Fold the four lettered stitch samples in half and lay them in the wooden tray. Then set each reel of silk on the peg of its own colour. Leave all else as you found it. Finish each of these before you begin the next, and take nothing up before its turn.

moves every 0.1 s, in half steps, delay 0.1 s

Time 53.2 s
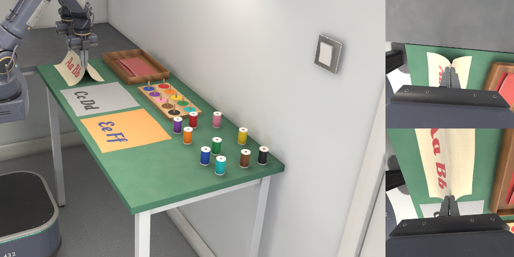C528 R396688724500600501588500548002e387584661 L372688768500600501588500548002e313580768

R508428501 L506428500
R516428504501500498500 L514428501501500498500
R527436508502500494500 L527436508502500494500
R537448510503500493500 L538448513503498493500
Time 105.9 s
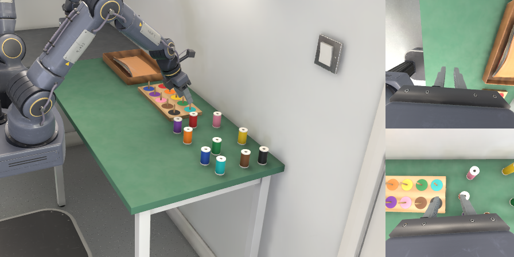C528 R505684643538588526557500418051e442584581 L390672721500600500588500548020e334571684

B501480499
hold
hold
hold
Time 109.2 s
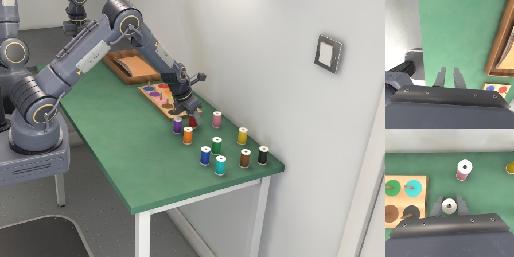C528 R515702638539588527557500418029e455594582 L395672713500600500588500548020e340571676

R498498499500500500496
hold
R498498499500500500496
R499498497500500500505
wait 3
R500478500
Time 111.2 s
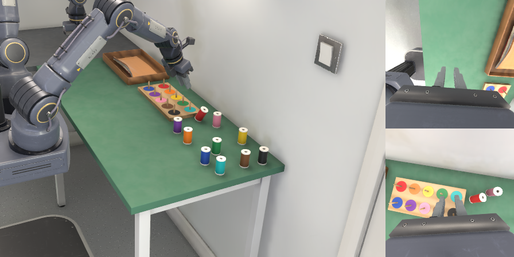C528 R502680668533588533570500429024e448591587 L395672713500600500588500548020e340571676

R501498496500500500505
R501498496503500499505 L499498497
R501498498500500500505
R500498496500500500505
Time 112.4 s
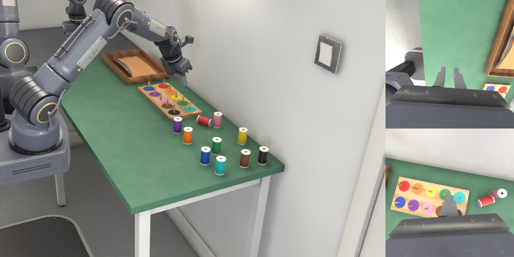C528 R502680669533589533571500429000e448591589 L395672713500600500588500548020e340571676

R500500472500506500500
R504498448499510502537
R504500420499514504500
R504502403499516504540
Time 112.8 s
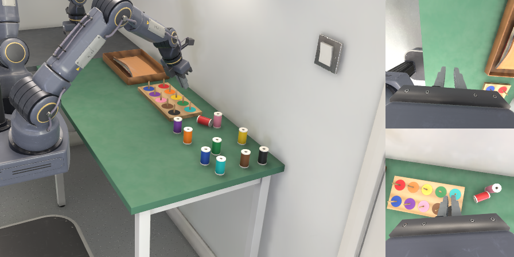C528 R503680662534589531567500426014e448589586 L395672713500600500588500548020e340571676

R505502395496518505528
R505502395496520505515
R506504393496520505500
R505506396498520506500
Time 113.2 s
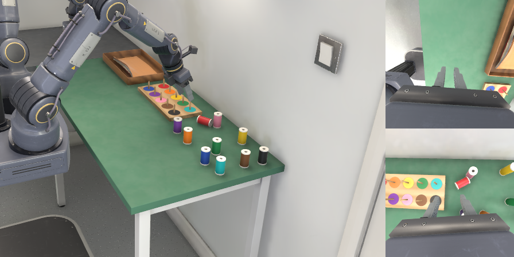C528 R504681641535591525557500418051e445584576 L395672713500600500588500548020e340571676

R505506396498520506500
R505510395496520505500
R505516396497516503500
R504528409497512503500
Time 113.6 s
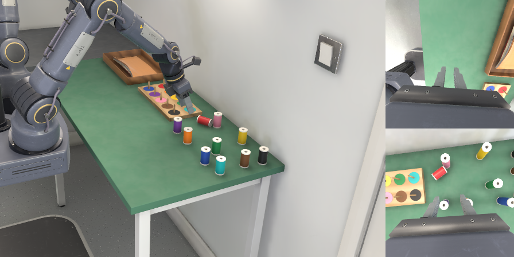C528 R506683620535592518545501411051e443580567 L395672713500600500588500548020e340571676

R504546431
R506562457499504502500
R507570481
R511566500
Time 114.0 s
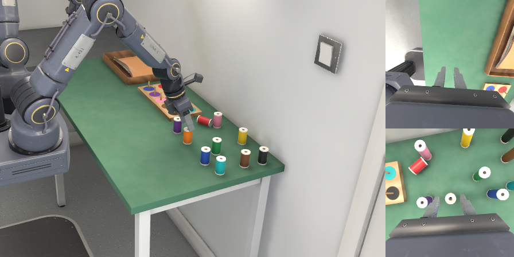C528 R507693607534593516541500409051e445581563 L395672713500600500588500548020e340572676

R512558507
R512538507
R506518502
R500504500
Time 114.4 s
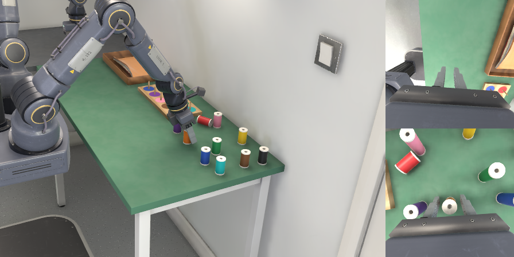C528 R510704609534593516541500409051e452587569 L395672713500600500588500548020e340571676

hold
R498498499500500500472
hold
hold
hold
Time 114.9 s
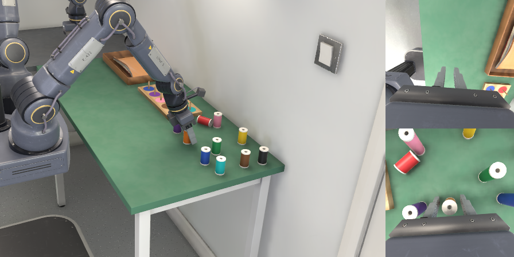C528 R510704609534593516541500409046e452588570 L395672713500600500588500548020e340571676

hold
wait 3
R500496500
R500494500
R498492499
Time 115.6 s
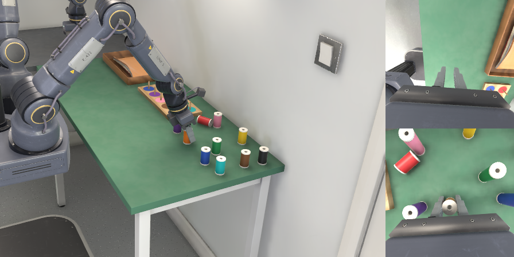C528 R510704609534593516541500409028e452588570 L395672713500600500588500548020e340571676

R498492499
R498492499
R498492499
R499494497
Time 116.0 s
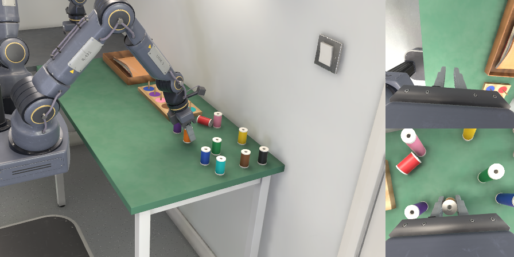C528 R510702609534593515541500409028e451587569 L395672713500600500588500548020e340571676

hold
hold
R500498500
R500496500
R498482499
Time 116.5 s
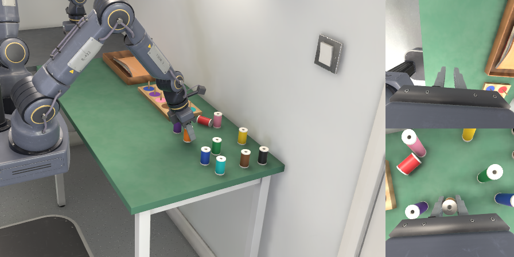C528 R510702609534593515541500409028e451587569 L395672713500600500588500548020e340571676

R498464499
R497446503
R496436509500498500500
R494432526500494500500
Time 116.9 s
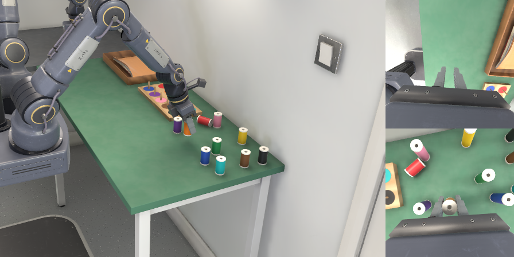C528 R510694609534593516541500409028e448584566 L395672713500600500588500548020e340571676

R492436542500492500500
R488458553500490500500
R487478559500488500500
R485488565500488500500
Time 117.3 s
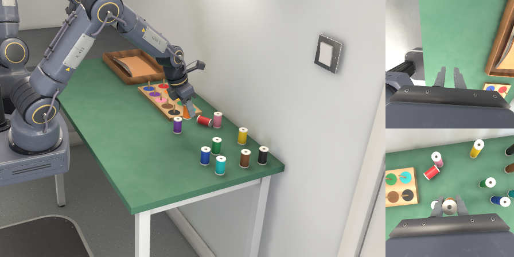C528 R508684618533593517546500411028e444581564 L395672713500600500588500548020e340571676

R485490569501488498500
R485492571501488498500
R483494575500486500500
R482494579500486500500e515518534
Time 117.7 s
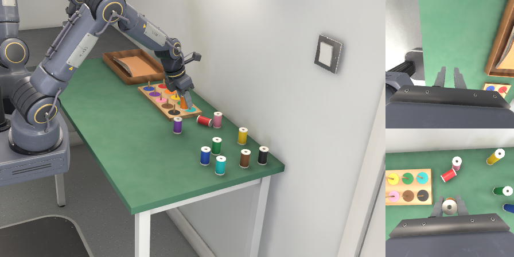C528 R505682632532593520554500416028e445582570 L395672713500600500588500548020e340571676

R482496579500486500500e514520536
R482496577502486501500
R482496577503486499500
R483498575501486498500
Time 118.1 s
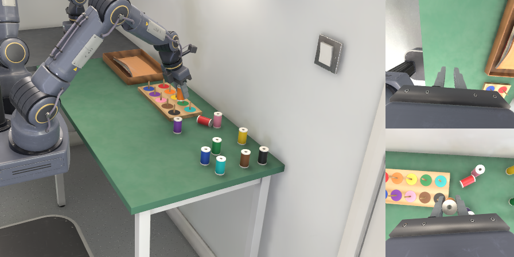C528 R501681649529593523562500422028e447586578 L395672713500600500588500548020e340572676

R483498575500486500500
R484498578500486500500
R484498578502486501500
R482500577503486499500
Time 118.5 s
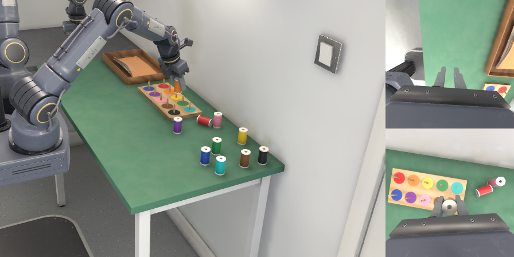C528 R498681665527593526570500428028e448590587 L395672713500600500588500548020e339572676

R482500577501486498500
R482500577500486500500
R482500577500486500500
R485500571502486501500
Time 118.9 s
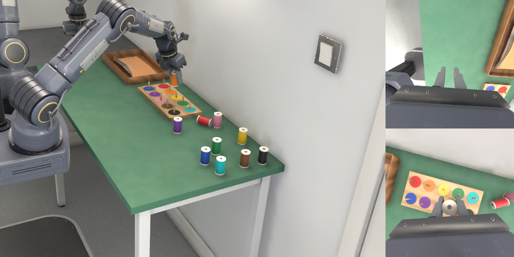C528 R494682681524593528576500435028e449597597 L395672713500600500588500548020e339572676

R483500569503488499500
R485502565501488498500
R486506561500490500500
R489520549500492500500
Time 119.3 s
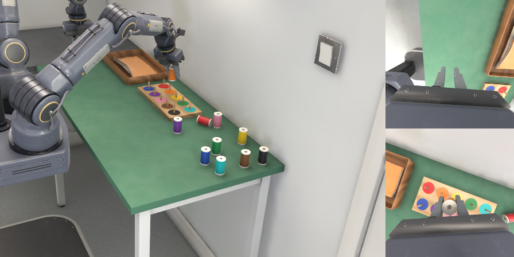C528 R491682695522593531582500443028e448605607 L395672713500600500588500548020e339572675

R492532536500494500500
R494534526501494498500
R496524516503496499500
R497512507
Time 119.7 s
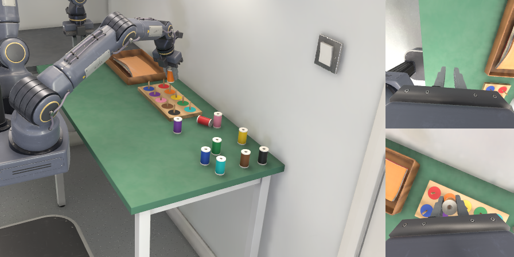C528 R490688703520593531584500446028e447614614 L395672713500600500588500548020e339572675

hold
R499498497500500500500
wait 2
R501502496
R500504496
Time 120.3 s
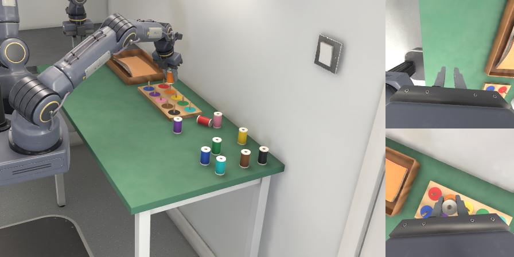C528 R489690704520593532585500447028e447615615 L395672713500600500588500548020e339572675

R500506496
R499506497
R499510497
R499512497
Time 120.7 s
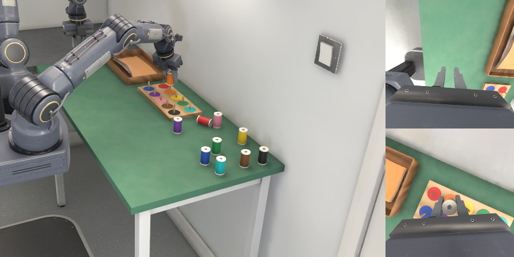C528 R489691704520593532585500447028e448616615 L395672713500600500588500548020e339572675

R499516497
R499520497
R499522497
R499522497
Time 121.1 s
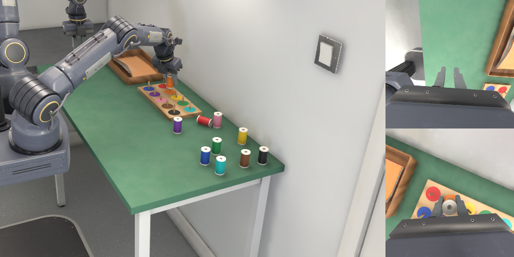C528 R489695704520593532585500447028e448617616 L395672713500600500588500548020e339572675

R501518498
R499514497
R499508497
R499506497
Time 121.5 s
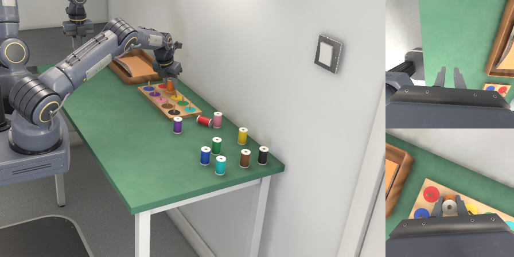C528 R489699704520593532585500447028e448619616 L395672713500600500588500548020e339572675

hold
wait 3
R499500497500500500513
hold
hold
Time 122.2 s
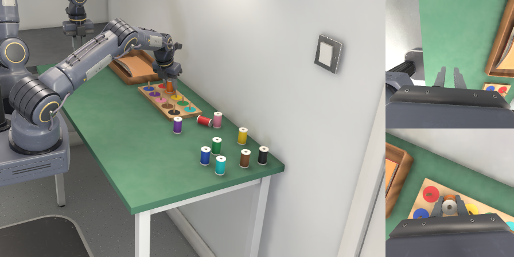C528 R489700704520593532584500447028e449620616 L395672713500600500588500548020e339572676

hold
R499494497
R500484496
R498472495
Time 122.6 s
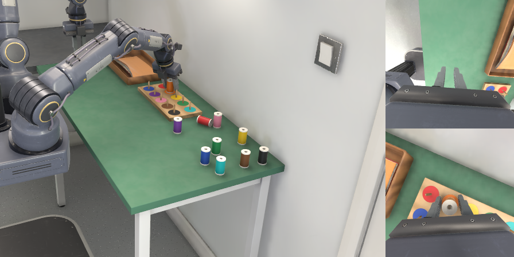C528 R489700704520593532585500447041e449620616 L395672713500600500588500548020e339572676

R496458494
R495446491
R494438489
R493440491
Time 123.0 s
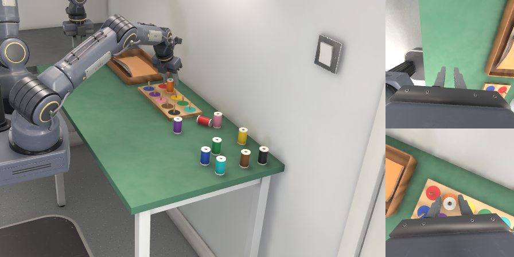C528 R489692703520593532584500446041e448615615 L395672713500600500588500548020e339572675

R494460493
hold
R500498496
hold
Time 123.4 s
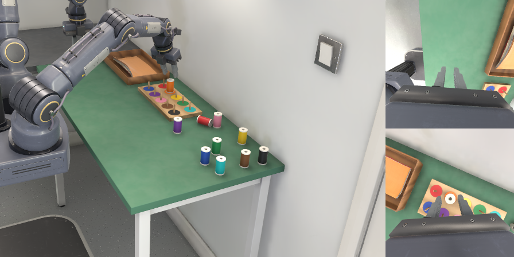C528 R488685702520593532585500447041e447611613 L395672713500600500588500548020e339572676

R501496496500502500500
R506494491500508500500
R509488482501516498503
R516482470501526496500
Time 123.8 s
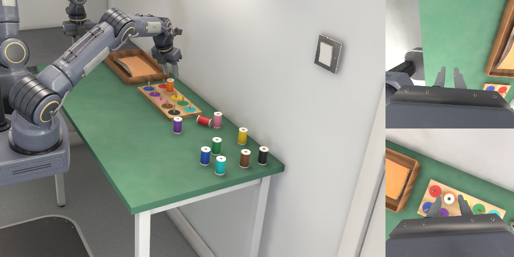C528 R489684701521593531582500443041e447611613 L395672713500600500588500548020e339572676

R520480461502534494505
R524480456502538494500
R524482456500538496507
R525484452500538496500
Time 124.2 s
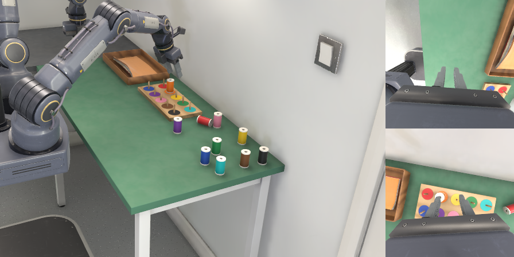C528 R493680693531591526567498426048e444604610 L395672713500600500588500548020e339572676

R523488453500538496500
R526488450502540494500e490484492
R524492451502538494500e491486494
R525494448502538494500
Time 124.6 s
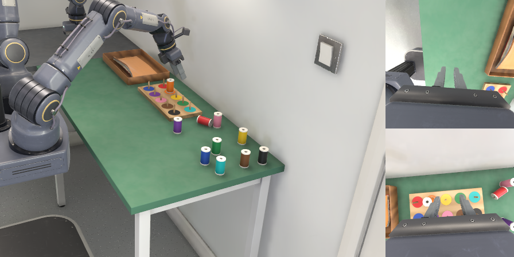C528 R499678684540590517544497410048e441600609 L395672713500600500588500548020e339572676

R523494449500538496503
R526496446500540496500
R526498446500538496500
R526500439501538496500
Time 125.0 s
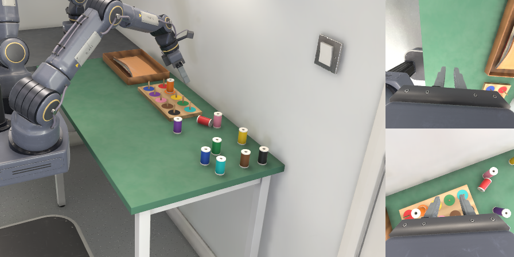C528 R504678674546589505518497402051e438598609 L395672713500600500588500548020e340572676

R526502435502540494500
R527506431502542494500
R528510429500542494500
R528514429500540496500
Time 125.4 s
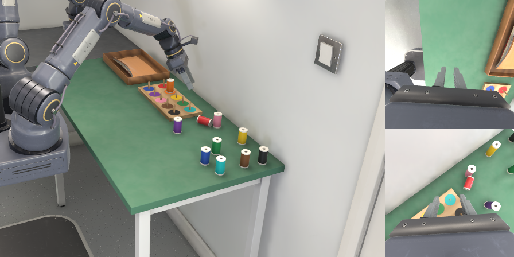C528 R510679661549587493490498401051e437596608 L395672713500600500588500548020e340572676

R525518430500540496500
R524522439501536496500
R521526448502534494500
R519536458500530496500
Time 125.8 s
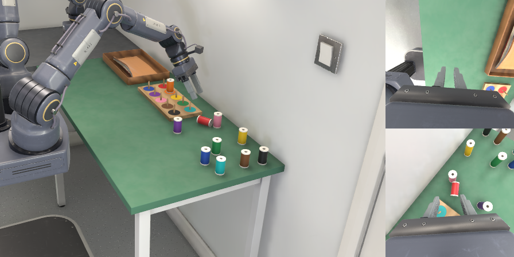C528 R515683648548586480463499407051e438598609 L395672713500600500588500548020e340572676

R515544474499522497500
R513546484501516498500
R508540490501510498500
R504524495
